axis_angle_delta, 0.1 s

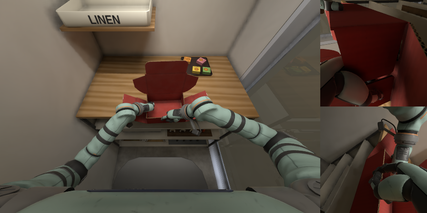R 356 -64 883, 16 -5 -99, 27 96 0, 0, tips 27 66 79, 24 92 102, 5 34 53. L 468 71 852, 72 13 -68, -13 99 6, 0, tips 11 -33 104, 16 -43 105, 2 -44 105. Base. Head 0 52. Camera 113 -1 1390, 54 0 -84, 0 -100 0

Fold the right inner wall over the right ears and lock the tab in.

right position: 0.0 0.0 0.0; rotation: 0.00 -0.70 -0.72 0.1; thumb: 0.0 0.0 0.1; index: -0.1 0.1 0.0; middle: 0.0 0.0 0.0
left position: -0.4 0.1 -0.6; rotation: 0.17 -0.98 0.14 5.5; gripper: 0.0; thumb: 0.6 -2.3 -1.1; index: 0.0 1.5 -0.8; middle: 0.1 0.7 -0.4
base: 0.0 0.0 0.0
